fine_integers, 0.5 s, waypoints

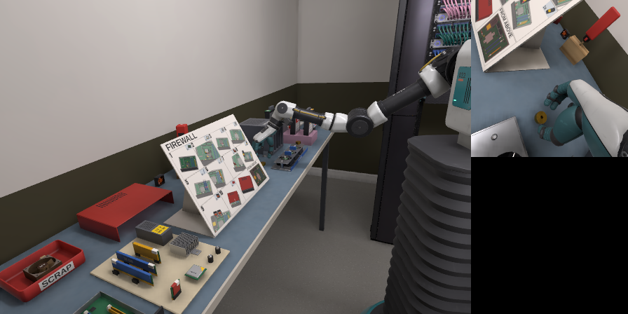R 652 -325 47, 0 0 -100, 93 36 0, 37, tips 15 21 125, 24 72 125, 6 73 125, -10 40 66, -21 39 59. Base. Camera 563 854 479, 17 -92 -34, -99 -16 -6
65160,-32544,4702,-17717,-25920,74,3678,1464,2081,12452,2392,7235,12493,621,7283,12519,-982,4018,6583,-2111,3938,5948,0,0,0

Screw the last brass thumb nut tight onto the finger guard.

65224,-32563,3601,-17719,-25916,58,3672,1476,2065,12452,2387,7217,12490,619,7287,12516,-988,4065,6531,-2083,3942,5955,-12,1,0
